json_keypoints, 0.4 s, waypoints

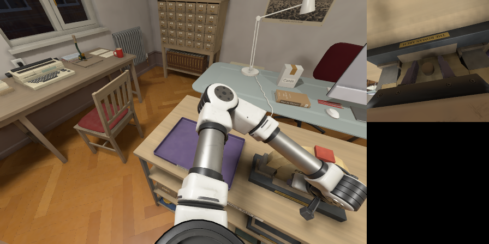R 594 -332 65, 48 -11 -87, 22 98 -1, 50. Base. Camera 250 22 619, 70 19 -68, 26 -97 0
{"arm": {"points": [536.7, -318.6, 169.6, 586.3, -366.2, 65.3, 601.7, -298.2, 64.8]}, "base": [0.0, 0.0, 0.000]}

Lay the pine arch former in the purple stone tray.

{"arm": {"points": [536.7, -319.4, 170.1, 590.4, -347.8, 65.3, 597.4, -316.3, 65.4]}, "base": [-0.3, 0.3, 0.000]}
